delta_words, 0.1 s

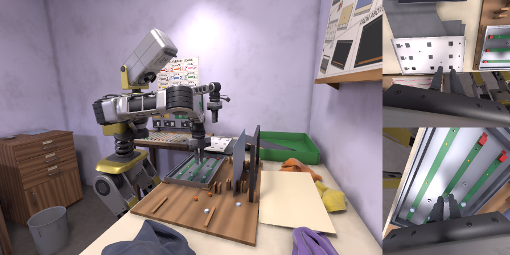R 26 344 861, 0 100 0, 93 0 38, 14. L 144 199 1172, 0 100 0, -61 0 -79, 18. Base. Camera 401, -1 20 98, 100 4 0

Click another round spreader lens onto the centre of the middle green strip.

R down 7 close 14 L right 0 B500500500
